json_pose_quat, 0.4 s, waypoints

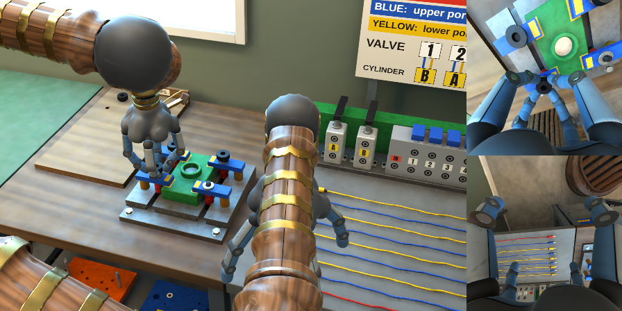R 620 -163 223, 0 0 -100, 0 100 0, 195, tips 0 -110 179, 109 0 179, 0 109 179, -109 0 179. L 490 308 114, 0 1 -100, 94 -33 0, 27, tips 0 23 179, 23 0 178, -1 -24 179, -23 0 177. Base. Camera 328 -757 952, 25 75 -61, 94 -34 -3
{"right": {"position": [0.620, -0.163, 0.223], "rotation": [0.001, 0.000, -1.000, 0.000], "gripper": 0.195, "thumb": [0.000, -0.110, 0.179], "index": [0.109, 0.000, 0.179], "middle": [0.000, 0.109, 0.179], "ring": [-0.109, 0.000, 0.179]}, "left": {"position": [0.490, 0.308, 0.114], "rotation": [0.001, -0.815, -0.579, -0.004], "gripper": 0.027, "thumb": [0.000, 0.023, 0.179], "index": [0.023, 0.000, 0.178], "middle": [-0.001, -0.024, 0.179], "ring": [-0.023, 0.000, 0.177]}, "base": [0.000, 0.000, 0.000]}

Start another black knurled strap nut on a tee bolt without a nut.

{"right": {"position": [0.621, -0.163, 0.223]}, "left": {"position": [0.490, 0.309, 0.111], "rotation": [0.003, -0.983, -0.186, -0.003], "gripper": 0.012, "thumb": [0.000, 0.003, 0.167], "index": [-0.004, 0.000, 0.161], "middle": [0.002, 0.005, 0.162], "ring": [0.003, 0.001, 0.162]}}
